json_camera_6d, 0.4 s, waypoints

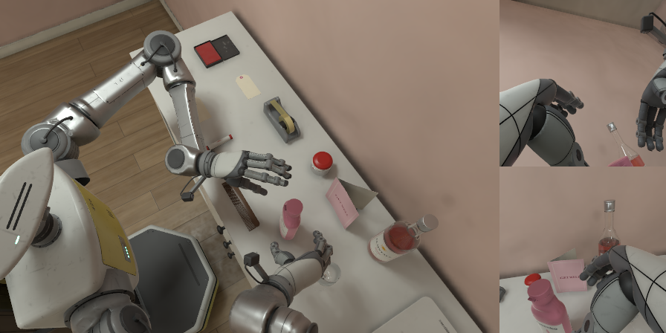R 106 172 757, -5 -27 96, 99 -13 1, 81, tips 11 2 134, 25 100 136, 6 100 135, -11 100 131. L 51 47 760, 89 42 19, -35 35 87, 104, tips 9 10 133, 25 -112 135, 6 -113 135, -11 -113 131. Camera 1816, -1 -42 -91
{"right": {"position": [0.106, 0.172, 0.757], "rotation": [-0.125, -0.954, -0.274, 0.991, -0.133, 0.010], "gripper": 0.081, "thumb": [0.011, 0.002, 0.134], "index": [0.025, 0.100, 0.136], "middle": [0.006, 0.100, 0.135], "ring": [-0.011, 0.100, 0.131]}, "left": {"position": [0.051, 0.047, 0.760], "rotation": [-0.301, 0.838, -0.455, -0.348, 0.348, 0.871], "gripper": 0.104, "thumb": [0.009, 0.010, 0.133], "index": [0.025, -0.112, 0.135], "middle": [0.006, -0.113, 0.135], "ring": [-0.011, -0.113, 0.131]}}

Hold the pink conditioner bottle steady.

{"right": {"position": [0.113, 0.150, 0.780], "rotation": [-0.059, -0.934, -0.353, 0.997, -0.070, 0.018], "gripper": 0.081, "thumb": [0.011, 0.002, 0.134], "index": [0.025, 0.100, 0.136], "middle": [0.006, 0.099, 0.135], "ring": [-0.011, 0.101, 0.131]}, "left": {"position": [0.042, 0.060, 0.763], "rotation": [-0.401, 0.823, -0.402, -0.213, 0.343, 0.915], "gripper": 0.104, "thumb": [0.009, 0.010, 0.133], "index": [0.025, -0.112, 0.135], "middle": [0.006, -0.113, 0.135], "ring": [-0.011, -0.113, 0.131]}}
